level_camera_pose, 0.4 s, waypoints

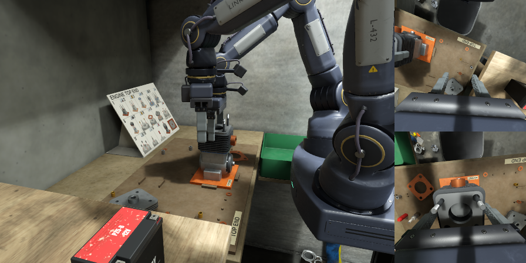R 60 267 813, 0 100 0, -30 0 -95, 110. L 8 191 577, 0 100 1, -2 1 -100, 56. Base. Camera 1242, 0 31 95, 100 1 0
R515567453500600500470500405110 L502548394500600501498501400056 B500500500

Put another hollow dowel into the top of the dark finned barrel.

R515566453500600500469500405110 L502548394500600500499500400056
